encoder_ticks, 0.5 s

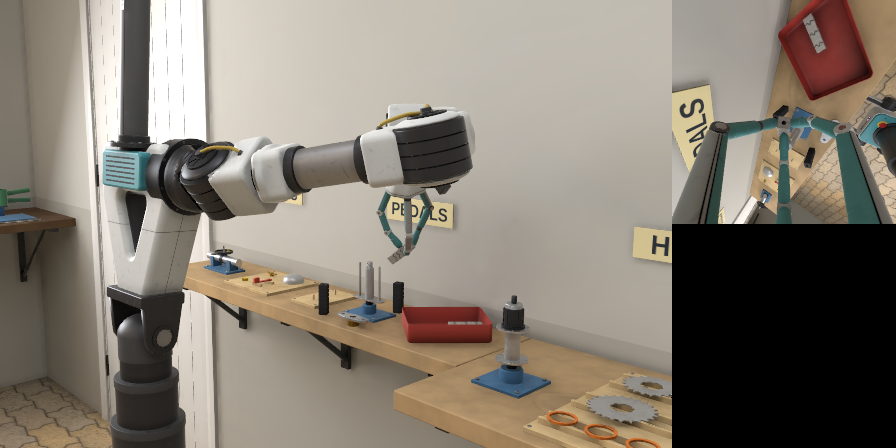R joints 133 75 -121 118 -79 66 55, 498 -234 174, 36 28 -89, -92 28 -28, 19, tips 0 -17 198, 14 8 199, -12 7 198. Torso joints 317. Camera -690 -1216 469, 70 70 -16, 71 -71 0
3566,2906,676,3392,1146,2796,2669,19,0,-17,198,14,8,199,-12,7,198,317

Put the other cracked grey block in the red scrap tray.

3339,2831,621,3005,1484,2936,2259,3,0,-12,198,8,3,196,-8,5,197,316
